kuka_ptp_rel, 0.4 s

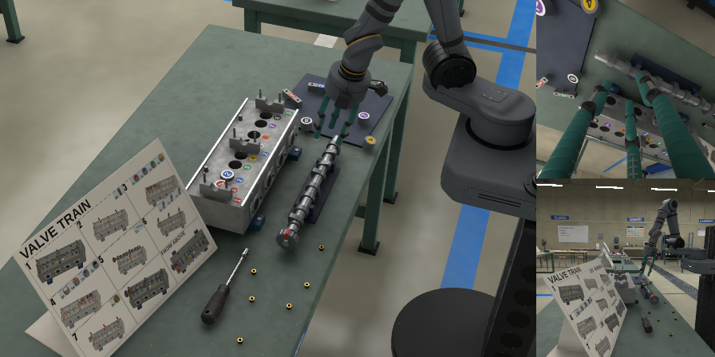R joints 22 -48 10 147 -35 17 -17, 458 17 121, 22 -4 -98, -90 38 -22, 52. Torso joints 755. Base. Camera 61 1521 1320, 26 -70 -66, -94 -35 1

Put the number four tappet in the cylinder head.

PTP_REL {A1 25.18, A2 -29.04, A3 4.51, A4 0.69, A5 -24.60, A6 -4.12, A7 29.67}
